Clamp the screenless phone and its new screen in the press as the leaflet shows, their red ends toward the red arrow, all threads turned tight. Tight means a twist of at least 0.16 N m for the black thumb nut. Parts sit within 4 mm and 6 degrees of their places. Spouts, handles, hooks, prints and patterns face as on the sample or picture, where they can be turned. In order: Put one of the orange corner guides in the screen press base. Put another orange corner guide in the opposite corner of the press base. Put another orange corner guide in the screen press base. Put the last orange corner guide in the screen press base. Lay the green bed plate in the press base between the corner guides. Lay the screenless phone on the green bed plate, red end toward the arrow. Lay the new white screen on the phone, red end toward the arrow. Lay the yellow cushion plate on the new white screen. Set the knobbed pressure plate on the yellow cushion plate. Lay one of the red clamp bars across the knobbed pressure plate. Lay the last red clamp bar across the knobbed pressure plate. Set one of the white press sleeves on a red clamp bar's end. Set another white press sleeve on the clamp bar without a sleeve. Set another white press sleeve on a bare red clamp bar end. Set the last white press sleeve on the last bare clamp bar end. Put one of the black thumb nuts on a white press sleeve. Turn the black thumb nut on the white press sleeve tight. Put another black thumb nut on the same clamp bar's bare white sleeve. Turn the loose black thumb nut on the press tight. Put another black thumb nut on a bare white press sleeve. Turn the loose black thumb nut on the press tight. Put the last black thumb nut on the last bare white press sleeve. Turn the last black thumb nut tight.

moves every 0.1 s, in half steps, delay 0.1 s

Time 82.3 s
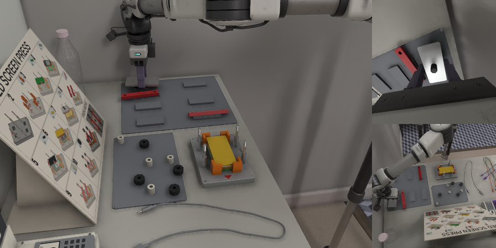C535 R471625483500600500504500600047e523545412

R544448423500534500500
R551458412499540499500
R552470408499544499500
R555476408500544497500
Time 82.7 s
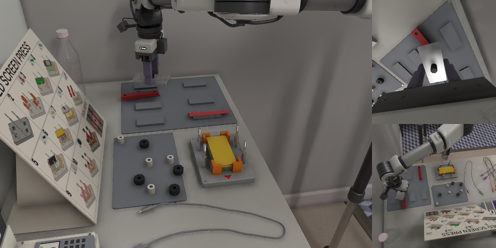C535 R481616466499600500532500595047e527537390

R555478408500544497500e537484397
R554478407500544500500
R554480407500544500500
R557480407499542499500
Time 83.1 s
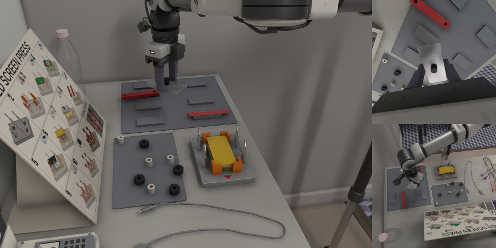C535 R493612447499600500560500580047e537532369

R555480408500542497500
R554480407501544499500
R554480407500544500500
R555480408499544499500
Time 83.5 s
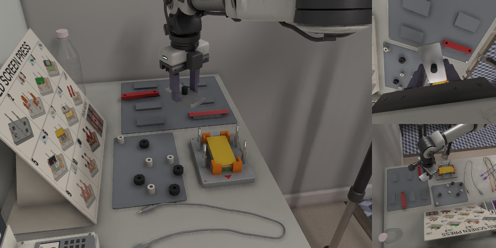C535 R504608427499600500582500557047e551528351

R554484410499542499500
R552490411500542500500
R549502417500540500500
R544516423499536499500
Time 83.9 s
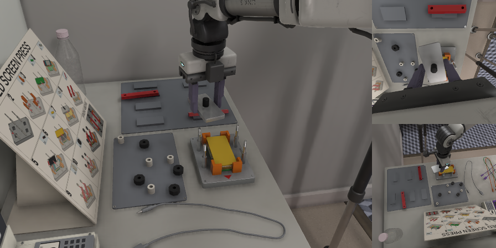C535 R516606408499600500596501529047e570526338

R536536441500528497500
R524552460501518499500
R511552479500510500500
R505542493
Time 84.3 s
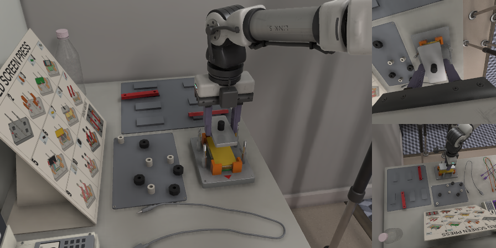C535 R521616399500600501599500515047e578531333

R500524500
R499510501
R500502500
hold
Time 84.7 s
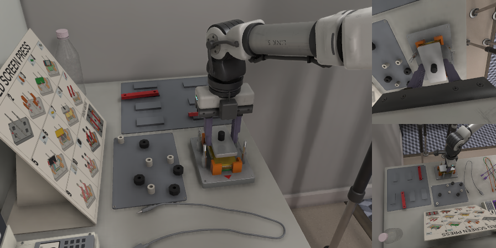C535 R521619399500600500599500514047e577532333

R500500500
hold
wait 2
R501510501
R501522501
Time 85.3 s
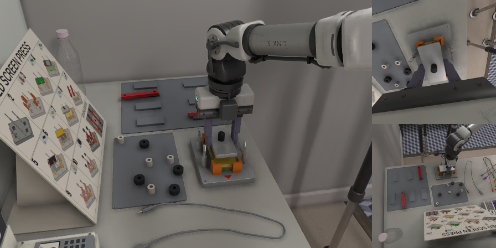C535 R521620399500600500599500514047e577533333

R501524501
R500516500
R500508500
hold
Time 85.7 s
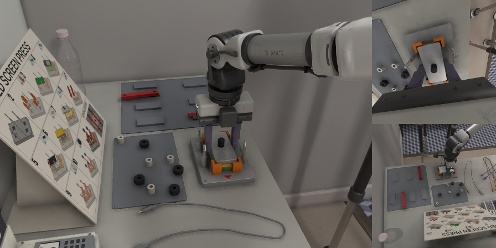C535 R521624399500600500599500514047e576535333

hold
R500502500500500500511
hold
hold
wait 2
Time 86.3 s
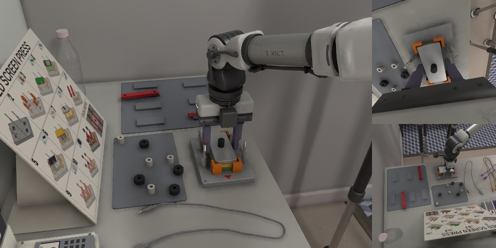C535 R521624399500600500599500515058e576535333

hold
R500492500
R500476500
R499452501
R497426505500502500500
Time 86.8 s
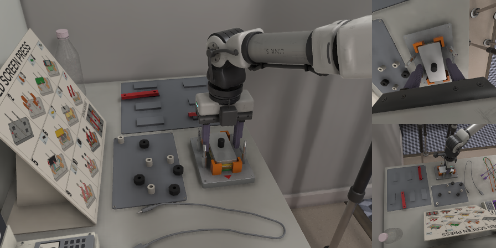C535 R521621399500600500599500514058e577532333

R485422522500514500474e489466512
R464436550500532500500e453482528
R447464573499544499500
R438488584499550499500
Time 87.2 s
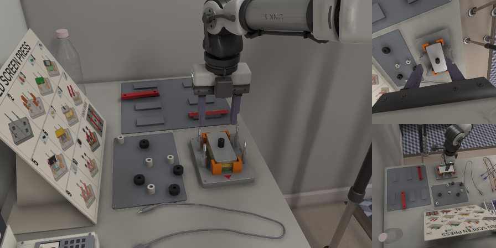C535 R516606406500600500600500499044e569527338

R437506585500550500500
R437514585500550500500
R437518585501552501500
R438520587501552501500
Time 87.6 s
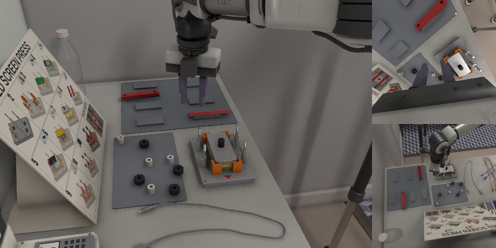C535 R503608425500600500593499463032e550531352

R438520584500550500500
R438520584500550500500
R438520584501552501500
R440520586501552501500
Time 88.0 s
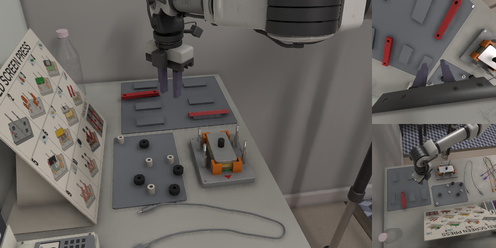C535 R489612443501600500572499431032e536537370

R440520583501550501500
R441522581501548501500
R443522574501544501500
R448524570501542501500
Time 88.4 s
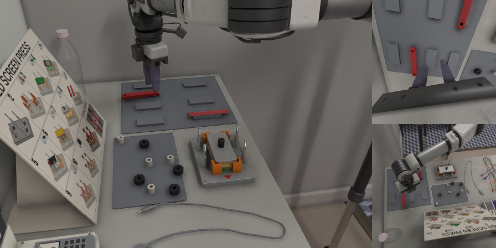C535 R477616460501600500543500410032e527543389

R458526556500534503500
R472528535499522501500
R483522517500510500500
R493514507501504501500
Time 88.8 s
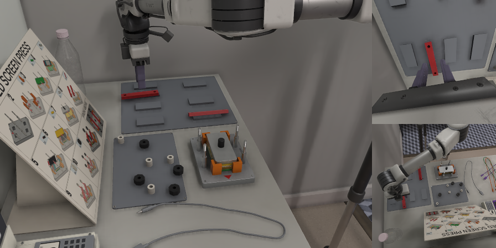C535 R469622470501600499522499403032e524547401

R499506501
hold
hold
hold
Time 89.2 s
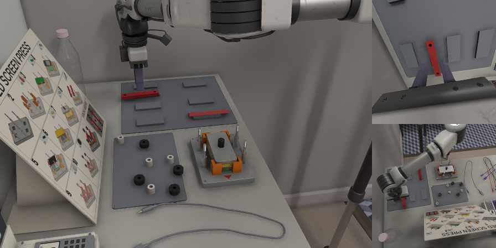C535 R469623471500600500521500402032e524547401

hold
R500502500
hold
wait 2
R499508499
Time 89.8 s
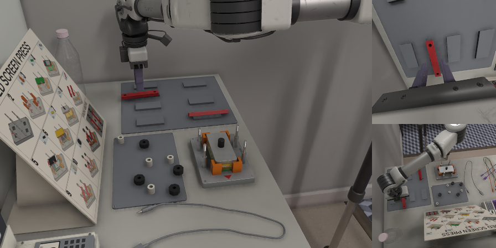C535 R469623471500600500522500402032e524547401

R499518499
R499526499
R500528500
R500524500
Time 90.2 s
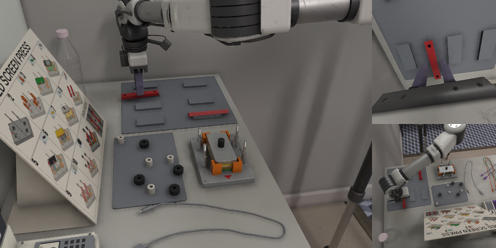C535 R468628471500600500522500402032e524550402

R500516500
hold
R500502500
R500500500500500500480
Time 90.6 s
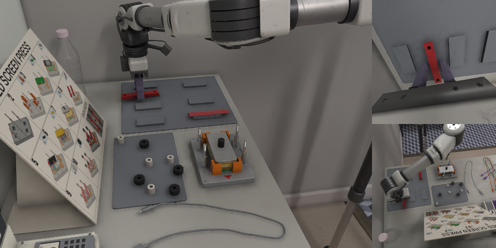C535 R468630471500600500522500402032e524551402

hold
hold
hold
hold
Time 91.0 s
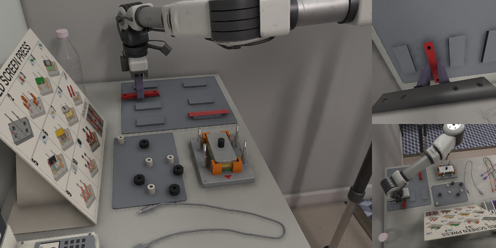C535 R468630471500600500522500402017e524551402

hold
R500500500500500500493
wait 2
R509496486
R523488472
R538478450
R552472432500502500500
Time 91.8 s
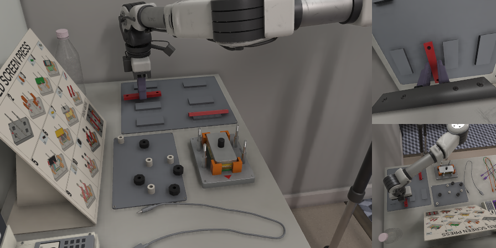C535 R473628465499600500521500402017e526549394

R563470420
R566468418500504497500
R567466416
R567466416499502499500
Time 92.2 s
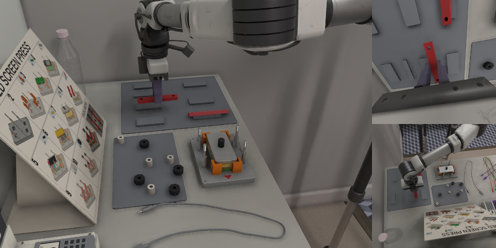C535 R486621448499600500519500402017e534542373

R567468416499502499500
R566468418
R566468418500504497500e569478415
R567468419
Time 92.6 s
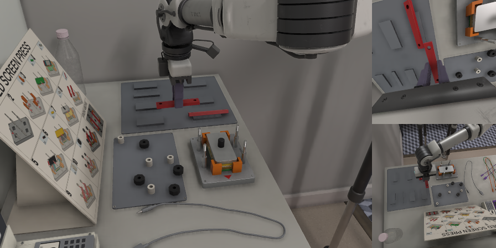C535 R501615431500600500518500402017e547536355

R564470419500502500500
R561472422500502500500
R558478427
R554484434499504499500
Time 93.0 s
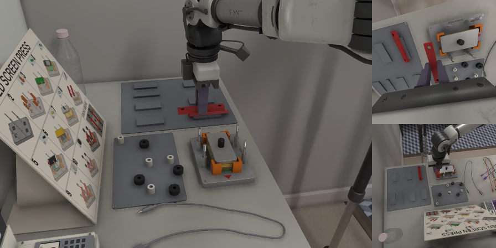C535 R514609414499600500516501401017e564531340

R540496449
R526506466
R512510484
R504508496
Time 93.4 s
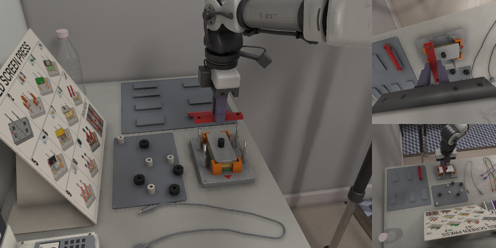C535 R520609406500600500515500401017e573530335

R500506500
hold
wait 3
R499502501
R499508501
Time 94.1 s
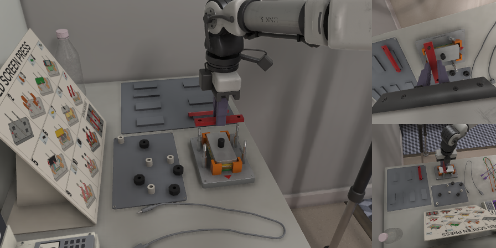C535 R520610406500600500515500401017e573530335

R500510500
R500510500
R501510501
R500512503
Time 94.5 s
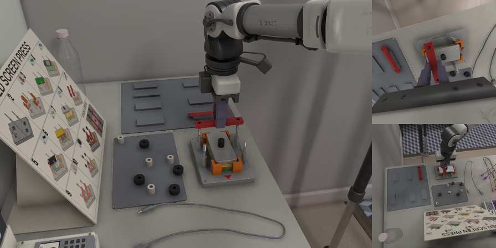C535 R520612406500600500515500401017e573532335

R500512500
R499512499
R500512500
R500512500
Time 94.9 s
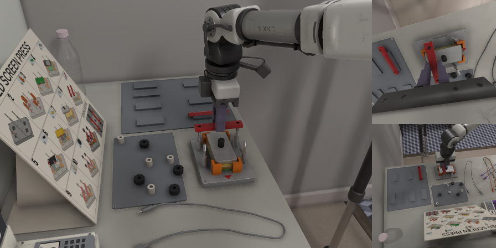C535 R520615406500600500515500401017e572533336

R500510500
R500510500
R500512500
R500512500
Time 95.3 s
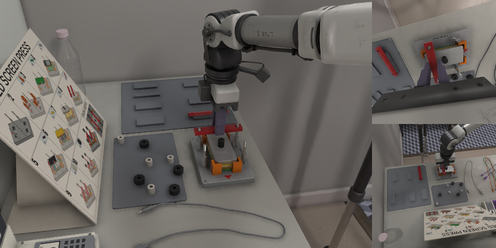C535 R520617406500600500515500401017e571534336

R500510500
R500510500
R500512500
R500512500
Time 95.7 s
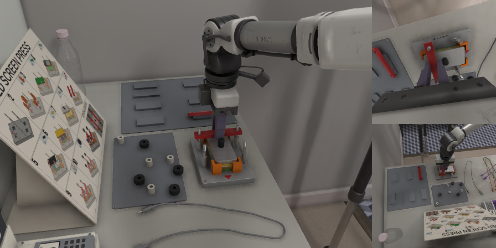C535 R520620406500600500515500401017e571536336

R500510500
R500506500
hold
hold
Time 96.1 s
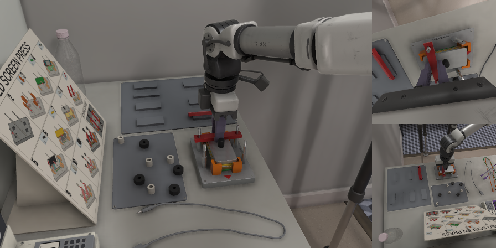C535 R520622406500600500515500401017e571536336

R500502500500500500510
R500502500500500500508
hold
hold
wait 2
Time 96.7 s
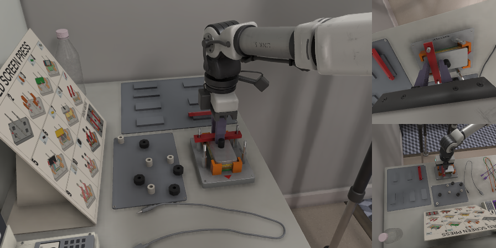C535 R520622406500600500515500401025e571537336

R500494500
R500480500
R499460508500500500475
R500440530
R498438558
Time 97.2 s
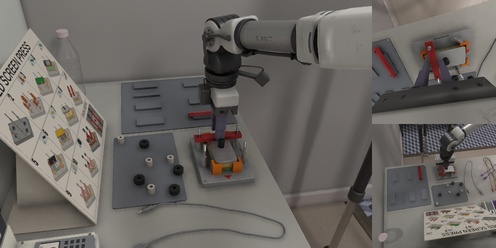C535 R520616408500600500515500401025e570532337

R496462583
R494490599500498500500
R495510600
R497528593e425530563
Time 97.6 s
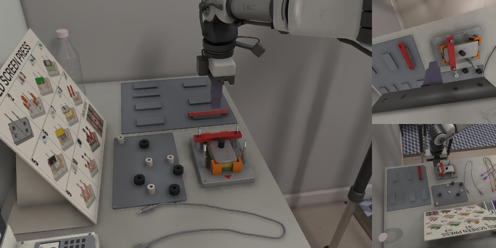C535 R519609426500600500515500401000e555531348

R498546576e440538553
R498554552
R498548528
R499536511
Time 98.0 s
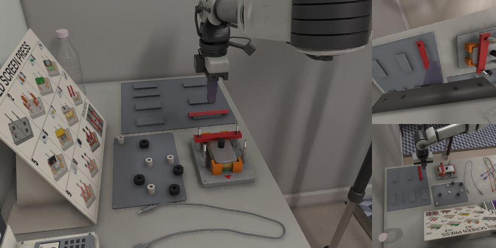C535 R518619440500600500516500401000e545538357

R500520503
R500510500
hold
hold
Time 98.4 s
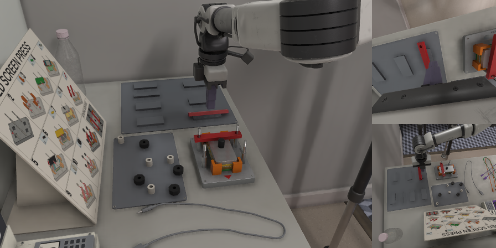C535 R518623441500600500516500401000e544540357

hold
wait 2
R500510500
R499522499
R499528499
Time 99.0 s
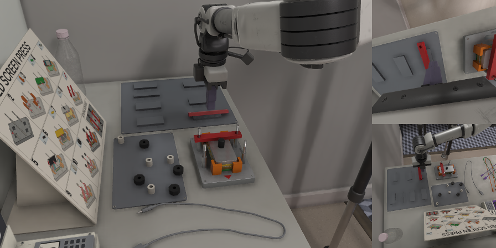C535 R519624441500600500516500401000e544541357

R500530500
R501524501
R500516503
R500508506
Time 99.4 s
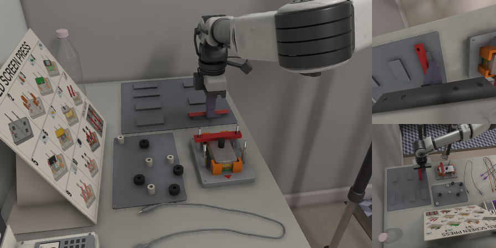C535 R518630441500600500515500401000e543543358

R498502510
R498500513
R498500515
R498500515
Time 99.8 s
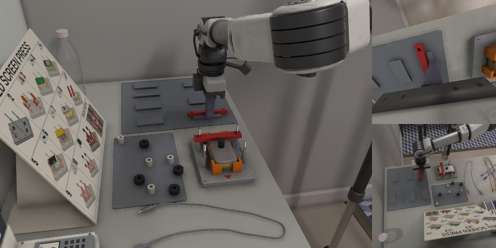C535 R518631443500600500516500401000e542544360

R498500515
R498500515
R498498513
R500488503
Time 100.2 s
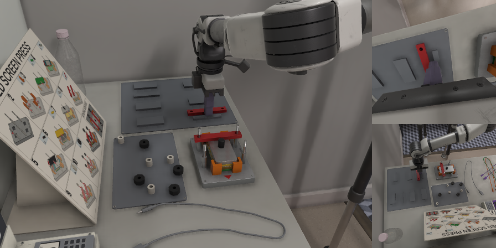C535 R517630446500600500515500401000e540544363

R502476496
R500466494
R499464499
R500476500
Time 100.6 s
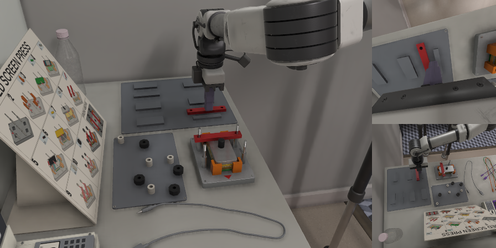C535 R517625446500600500516500401000e541541361

R500488500
hold
hold
R500500500
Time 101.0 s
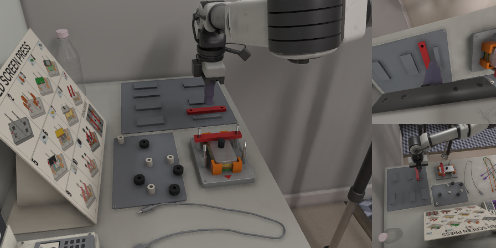C535 R518623446500600500516500401000e541540361

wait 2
R499492514500500500527
R497490527
R494504527
R495518518
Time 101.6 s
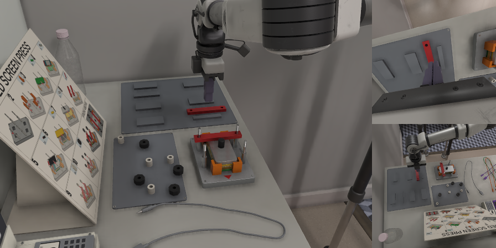C535 R517622450500600500516500401015e539540365

R498520510
R500512503
hold
R500502500
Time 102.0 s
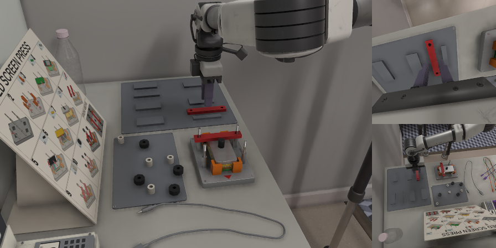C535 R517625451500600500516500401027e538541366

hold
hold
hold
R501478501
R501462501
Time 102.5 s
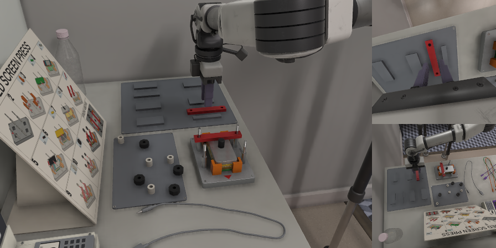C535 R517625451500600500516500401027e538541366

R501476499
R500502500
R500510500
hold
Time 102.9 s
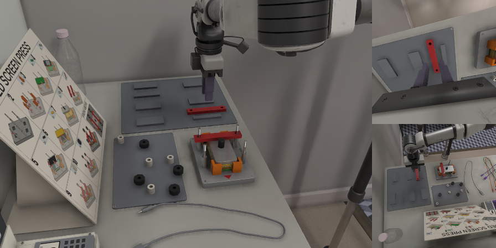C535 R517621451500600500516500401027e538539366

R500500500
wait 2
R500504500
R500510500
R500512500e500514497
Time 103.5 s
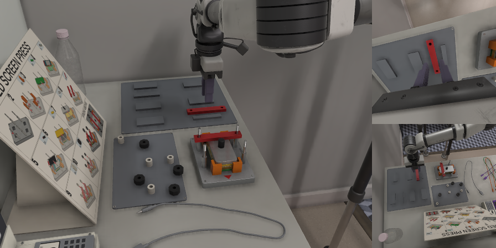C535 R517622451500600500516500401027e538540366

R500512500
R500512500
R500512500
R500512500
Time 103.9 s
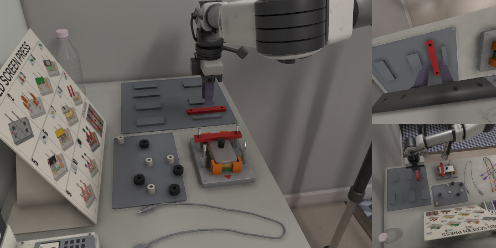C535 R517624451500600500516500401027e538542366

R500512500
R500512500
R500512500
R500512500
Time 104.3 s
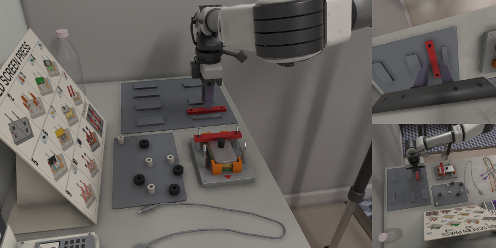C535 R517627451500600500516500401027e538544366

R500510500
R500510500
R500512500
R500512500
